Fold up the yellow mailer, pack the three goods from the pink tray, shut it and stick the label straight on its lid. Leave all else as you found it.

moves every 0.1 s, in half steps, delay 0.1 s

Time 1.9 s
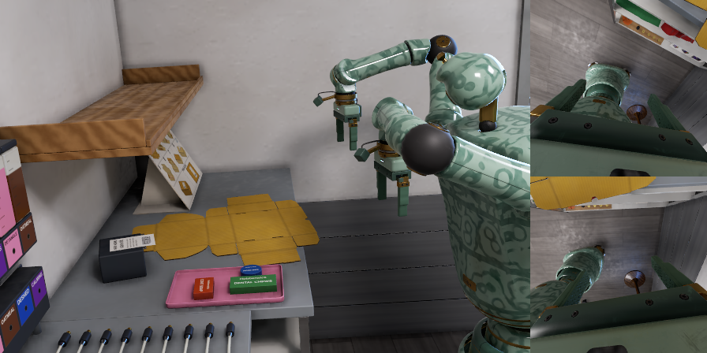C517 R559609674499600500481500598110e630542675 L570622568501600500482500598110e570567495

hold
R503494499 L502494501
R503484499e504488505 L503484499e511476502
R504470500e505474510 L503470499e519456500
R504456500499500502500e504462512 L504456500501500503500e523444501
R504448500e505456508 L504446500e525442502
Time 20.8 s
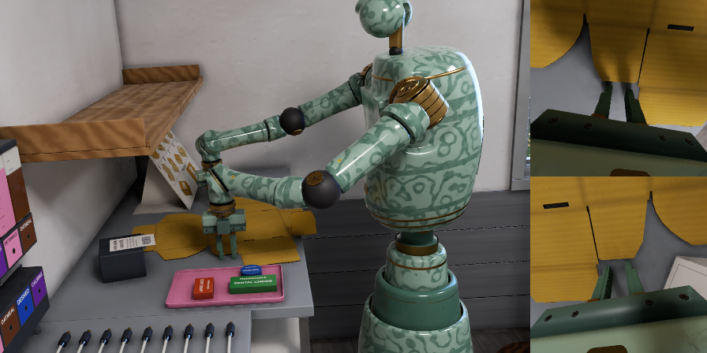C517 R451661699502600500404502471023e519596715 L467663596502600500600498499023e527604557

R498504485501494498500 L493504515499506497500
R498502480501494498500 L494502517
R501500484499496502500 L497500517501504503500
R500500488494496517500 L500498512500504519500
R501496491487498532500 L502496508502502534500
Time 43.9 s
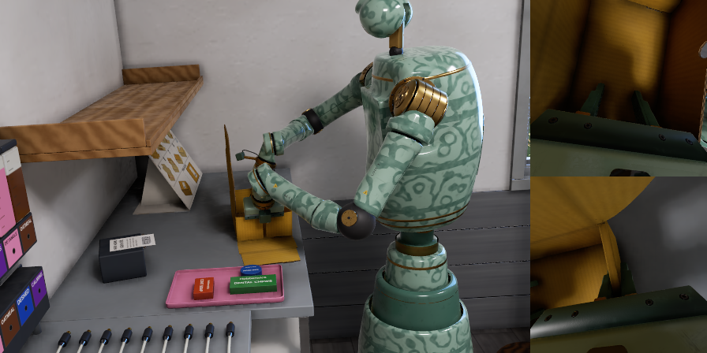C517 R478656680457590495489500599009e538604745 L492661638496586551599499510049e548628563

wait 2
R498510503504498498509
R499516502507498500500
R499522502
R498530503506500499500
R498536503
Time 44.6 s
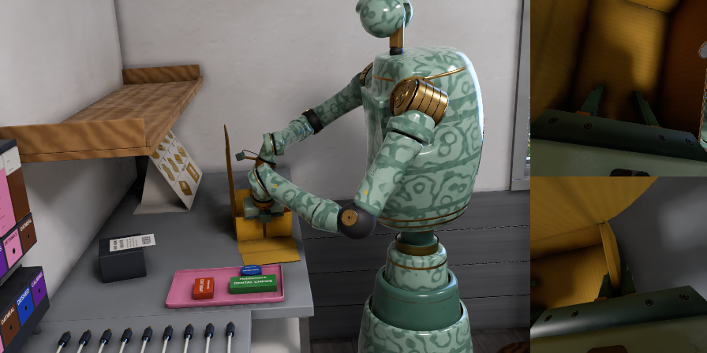C517 R478656680457590496488498599010e538604744 L492661638496586551599499510049e548628564

R498530503
R498528503
R498528503504500498490
hold
hold
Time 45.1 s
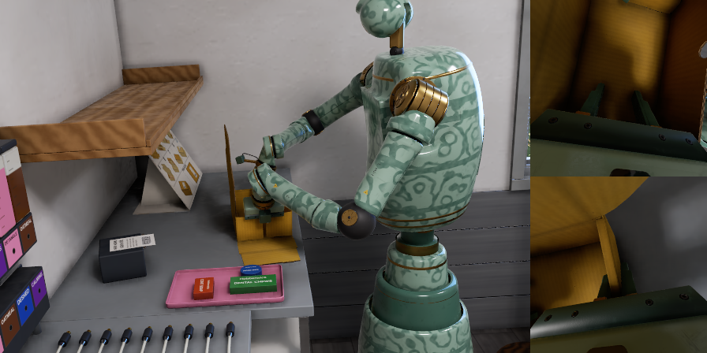C517 R478658680458591496488498599010e538605744 L492661638496586551599499510049e548628564

hold
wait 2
R494518501500500500500 L506488502
R494510498497498501500 L509446496494500501500
R494508498 L511400486477498499500
L515386462458498495500
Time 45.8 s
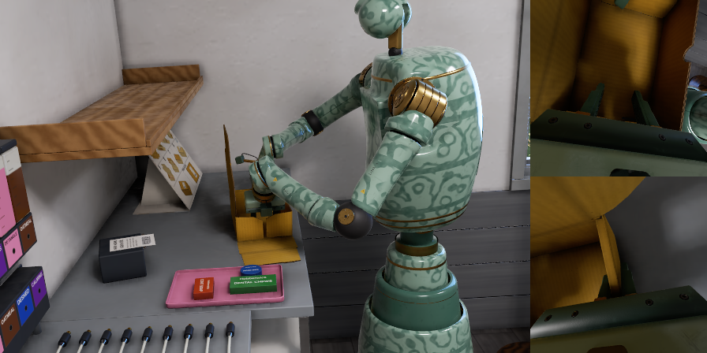C517 R478658680458591495487500599009e538605744 L493650637496590544599499510049e542623561

R499508502 L514420421455500496500
R498508503 L513464383462502497500e476434426
R499508509 L514496369472504496500e510462417
R498508518 L512510373479504496500e529476421
R497508524 L506526381481504497500e537486431
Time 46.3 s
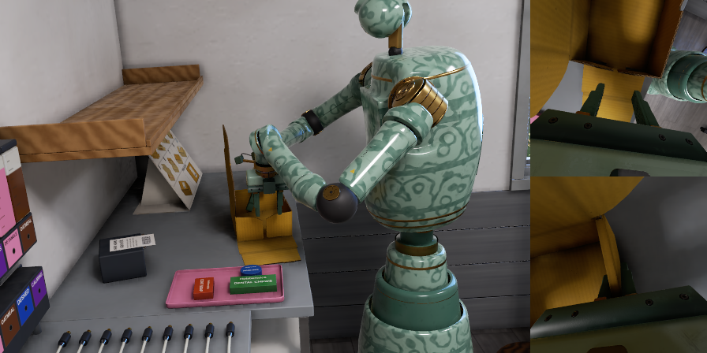C517 R478658681459591495487500599009e539604745 L497641609499599516600500508049e537609544

R497508524 L497540385481504497500e542496444
R498508515 L487562393481504497500e541512465
L481576403482502498500e540522482
R498508506 L484580431487502499500e534530498
L490570463
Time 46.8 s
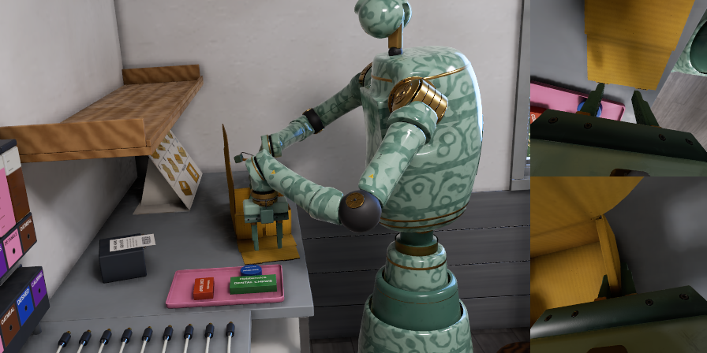C517 R477658683459591495487500599009e540604747 L494657584501600502600499505049e547612535

L497548486496500500500
L498524496497500501500
hold
hold
R500508504499500502500
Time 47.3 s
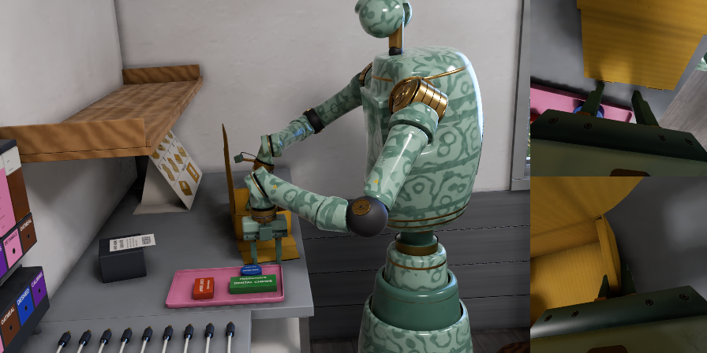C517 R477658683459591495487500599009e539603747 L493663582501600500600499505049e549615536

hold
hold
L502504508500502500500
L503504514499504497500
L503502518
L503500518501502503500
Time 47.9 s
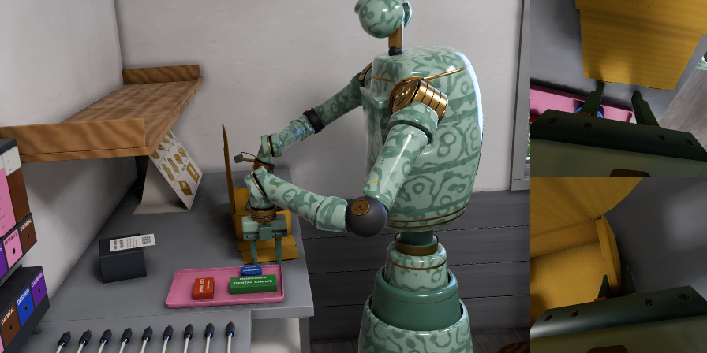C517 R477658684459591495487500599009e540603747 L494663583502600499600498504049e548615537

R499508502 L501496513502502520500
L501490513501498536500
L504492517500480531500
L504496519505464515500
L504496517521464508500e527514495
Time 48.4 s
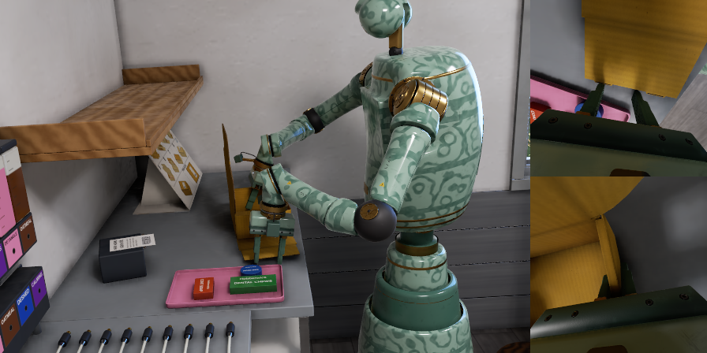C517 R477658684459591495487500599009e540603747 L494661585483598497598517513049e554617535

L501492513538476507500
L500488514556502490500
L494482520568524472500
L493468526580512475500e514496490
L494454532582484486500
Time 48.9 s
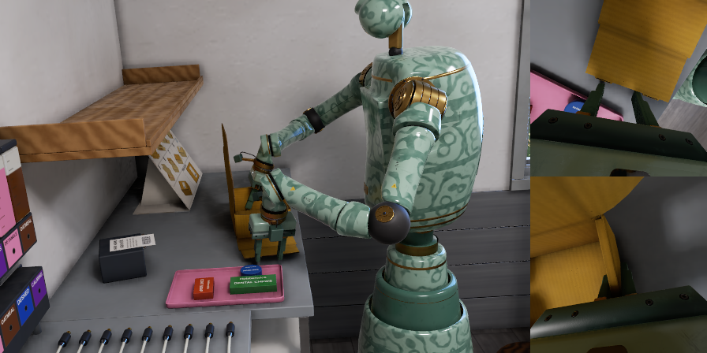C517 R477658685459591496488499599009e540603748 L494659587494593536598498521049e560616530

L499444535567464483500
L500438533545458474500
L501438536520454465500
L502440539501452458503
L504442550492448452500
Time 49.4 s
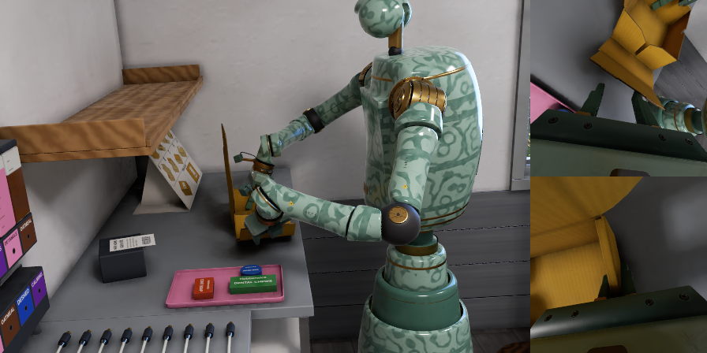C517 R477658684459591495488500599009e540603747 L494644595492573568581466547051e562613527

L504446561490444451514
L502458572493442455500e443486523
L500474578497440460516
L494496584503442469500
L489514585510448476500
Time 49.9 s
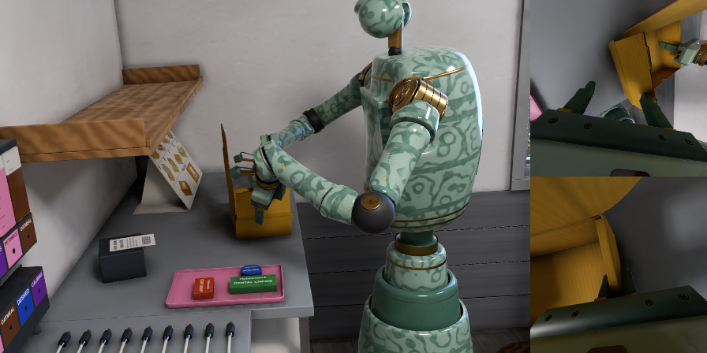C517 R477658684459591495487500599009e540603747 L494633613490581558530447579082e548610533

L487534581517460485500
L485548573514472492484
L486550553496478500500e498538556
L489544533472482503469e479518553
L493540515446484506500e451494559
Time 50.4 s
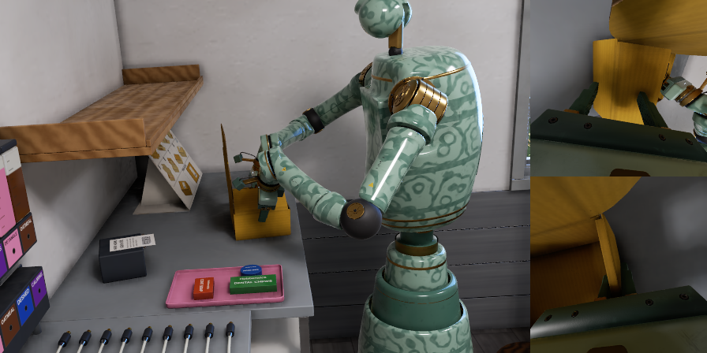C517 R477658684459591495488500599009e539603747 L491643631480580557501442582054e546619547

L493536500429482507485e434480572
L492534495424480511500
L489536491429480515494
L484536485455486519500
L479536484482494522500
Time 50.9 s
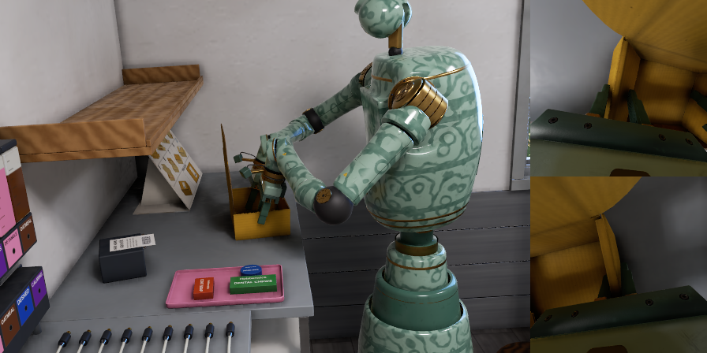C517 R477658684459591495488500599009e539603747 L489652631466594499489497599031e533616565

L485530486496500514500
L494524491
L499522494
L502520494498500499490
L502514489
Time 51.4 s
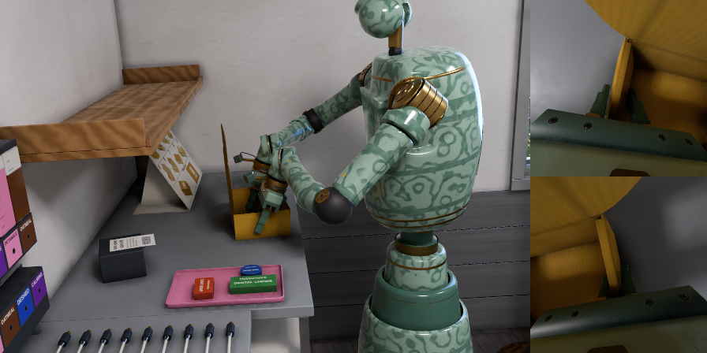C517 R477658684460591495488500599009e539603747 L486657630457590496488499599032e535618564

L501510484497500498490
L502508482497500498490
L501506484495500497490
L500506486495500497490
L499504487495500497490
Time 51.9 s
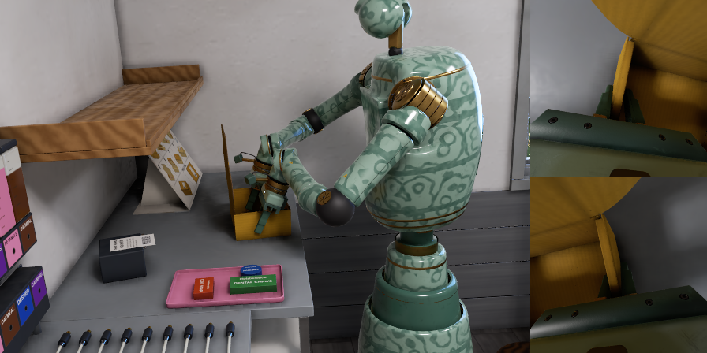C517 R477658683460591495488500599009e539604747 L487657628457590497488497599018e535618562

L499504490494500498491
L500506493494500498493
L499506494497500498494
L499506497498500499495
L499506497498500499495
